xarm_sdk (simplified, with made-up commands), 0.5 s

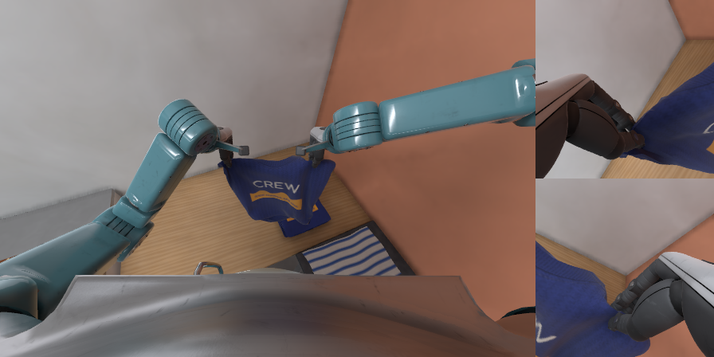R 421 -132 1402, 0 0 -100, 100 0 0, 2, tips 13 31 124, 21 47 124, 4 49 127. L 422 113 1402, 0 0 -100, -100 0 0, 0, tips 19 -33 125, 21 -49 125, 4 -47 126. Base. Head 0 55. Camera 82 -1 1790, 57 0 -82, 0 -100 0
right.set_servo_cartesian([421.0, -131.8, 1402.1, -179.8, 0.0, 89.8])
right.set_gripper_position(14)
right.move_thumb(12.7, 31.1, 124.4)
right.move_index(21.0, 46.5, 124.4)
right.move_middle(4.3, 49.0, 126.6)
left.set_servo_cartesian([421.7, 112.6, 1402.1, 179.8, 0.2, -90.2])
left.set_gripper_position(0)
left.move_thumb(18.8, -33.1, 124.9)
left.move_index(21.0, -49.1, 125.2)
left.move_middle(4.3, -46.6, 125.5)
base.move(0.0, 0.0, 0.0)
head.move(0.1, 54.9)

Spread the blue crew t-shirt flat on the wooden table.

right.set_servo_cartesian([421.0, -131.2, 1402.2, -179.8, 0.1, 90.0])
right.set_gripper_position(0)
right.move_thumb(19.5, 71.0, 105.5)
right.move_index(18.1, 23.7, 111.5)
right.move_middle(5.3, 34.0, 117.4)
left.set_servo_cartesian([421.6, 113.7, 1402.1, 179.7, 0.1, -90.2])
left.move_thumb(20.6, -72.8, 104.9)
left.move_index(18.1, -23.7, 111.1)
left.move_middle(5.6, -34.2, 117.4)
base.move(-5.4, 1.1, 14.9)
